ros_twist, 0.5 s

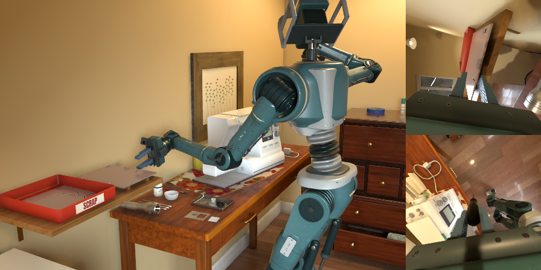R 213 -450 1184, 0 0 -100, -97 24 0, 25. L 532 379 966, -6 98 -20, 2 -20 -98, 30. Base. Camera -517 1449 1382, 57 -80 -21, -82 -58 -2

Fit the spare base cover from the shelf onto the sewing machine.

right_twist: {linear: {x: 0.000, y: 0.000, z: 0.000}, angular: {x: 0.00, y: 0.00, z: 0.00}}
right_gripper: {position: 0.000}
left_twist: {linear: {x: 0.001, y: -0.012, z: 0.051}, angular: {x: 0.00, y: 0.00, z: 0.00}}
left_gripper: {position: 0.030}
cmd_vel: {linear: {x: 0.000, y: 0.000}, angular: {z: 0.000}}
